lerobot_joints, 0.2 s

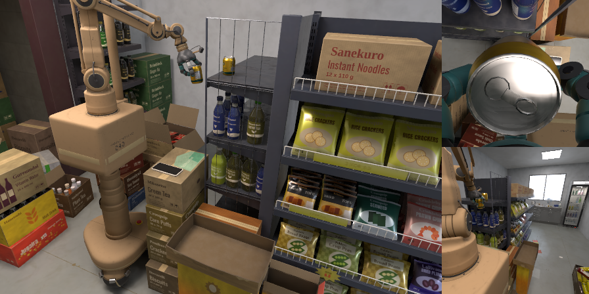R joints -39 1 115 -13 72 157, 430 263 1322, 38 2 -93, -40 -90 -18, 50, tips 0 -46 119, 38 22 119, -14 8 113. Torso joints 305. Camera 1176 -1101 1677, -34 82 -46, 92 40 3
{"j1.pos": -39.1, "j2.pos": 0.6, "j3.pos": 114.7, "j4.pos": -13.4, "j5.pos": 72.2, "j6.pos": 157.1, "grip.pos": 38, "thumb_x.pos": 0.0, "thumb_y.pos": -46.0, "thumb_z.pos": 118.8, "index_x.pos": 38.2, "index_y.pos": 22.0, "index_z.pos": 118.8, "middle_x.pos": -14.1, "middle_y.pos": 8.1, "middle_z.pos": 113.4, "t1.pos": 304.6}

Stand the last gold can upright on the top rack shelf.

{"j1.pos": -42.6, "j2.pos": 2.7, "j3.pos": 108.1, "j4.pos": -13.2, "j5.pos": 72.0, "j6.pos": 156.1, "grip.pos": 26, "thumb_x.pos": 0.0, "thumb_y.pos": -30.9, "thumb_z.pos": 114.2, "index_x.pos": 21.2, "index_y.pos": 5.0, "index_z.pos": 109.8, "middle_x.pos": -13.7, "middle_y.pos": 6.9, "middle_z.pos": 112.8, "t1.pos": 304.7}
